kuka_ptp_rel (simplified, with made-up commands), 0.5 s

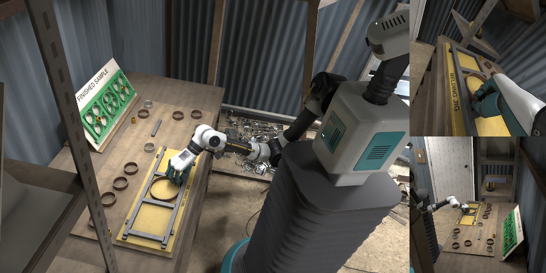R joints 12 1 101 29 -69 -33, 525 -150 46, 20 14 -97, 80 54 24, 0, tips 16 39 124, 21 54 127, 4 53 126, -12 58 121, -27 49 110. Torso joints 442. Base. Camera 602 598 959, -16 -73 -66, -99 14 9

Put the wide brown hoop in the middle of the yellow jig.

PTP_REL {A1 0.62, A2 -0.08, A3 1.95, A4 -0.50, A5 -2.26, A6 1.29}
GRIP(13.8)
SET_thumb({thumb_x 0.0, thumb_y -11.3, thumb_z 1.9})
SET_index({index_x 0.2, index_y 11.0, index_z 0.1})
SET_middle({middle_x 0.1, middle_y 9.2, middle_z 0.8})
SET_ring({ring_x -0.5, ring_y 3.2, ring_z 1.1})
SET_little({little_x 0.7, little_y 12.3, little_z -0.1})
